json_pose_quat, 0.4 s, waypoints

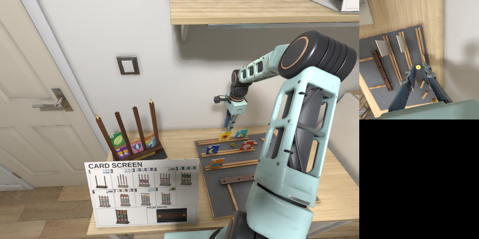R 576 -147 173, 0 -1 -100, 99 14 0, 22. Base. Camera 0 131 830, 69 -4 -72, -5 -100 0
{"arm": {"position": [0.576, -0.147, 0.173], "rotation": [0.001, 0.656, 0.755, -0.002], "gripper": 0.022}, "base": [0.000, 0.000, 0.000]}

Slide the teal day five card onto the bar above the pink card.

{"arm": {"position": [0.605, -0.253, 0.141], "rotation": [0.003, 0.673, 0.739, -0.002]}}
